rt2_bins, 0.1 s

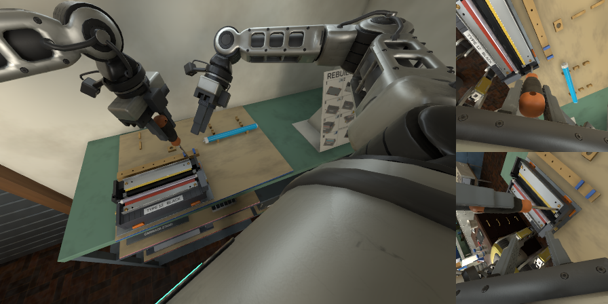R 391 -172 216, -19 63 -75, 53 -58 -62, 46. L 421 -97 232, 0 -20 -98, 58 -80 16, 33. Base. Head -38 51. Camera 100 -46 497, 50 -38 -78, -61 -79 0

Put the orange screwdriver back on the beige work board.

0 133 136 133 143 112 145 149 128 130 128 125 136 157 254 128 128 128 128 128
